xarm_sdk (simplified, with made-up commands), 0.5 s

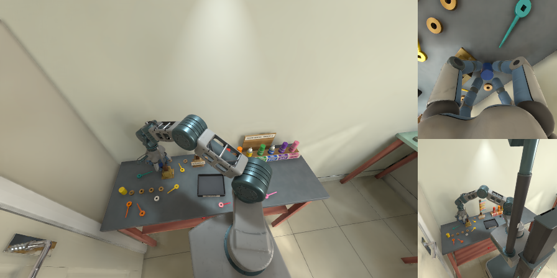R 553 315 43, 0 0 -100, 100 -10 0, 37, tips 0 -28 157, 28 0 157, 0 28 157, -28 0 158. Base. Camera 18 145 788, 66 -16 -73, -23 -97 0
arm.set_servo_cartesian([553.3, 315.2, 42.6, -179.9, 0.2, 84.5])
arm.set_gripper_position(198)
arm.move_thumb(0.0, -28.0, 157.4)
arm.move_index(27.8, 0.0, 157.5)
arm.move_middle(0.0, 28.3, 157.2)
arm.move_ring(-27.7, 0.0, 157.8)
base.move(0.0, 0.0, 0.0)

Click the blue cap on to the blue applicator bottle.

arm.set_servo_cartesian([553.1, 314.3, 29.2, -180.0, 0.1, 84.5])
arm.set_gripper_position(55)
arm.move_thumb(0.0, -19.4, 157.4)
arm.move_index(20.8, 0.0, 157.2)
arm.move_middle(0.0, 19.8, 157.3)
arm.move_ring(-20.1, 0.0, 157.5)
